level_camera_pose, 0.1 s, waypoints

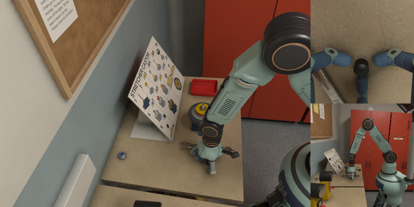R 118 885 514, 0 100 1, -84 0 -55, 36, tips 0 -26 133, 23 13 132, -23 13 132. Base. Camera 886, -8 71 70, 99 11 0
R530721378500600501416500445036t500500500i500500500m500500500 B500500500

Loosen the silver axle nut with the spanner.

R530717378500600501416500445045t500495499i504502500m496502500
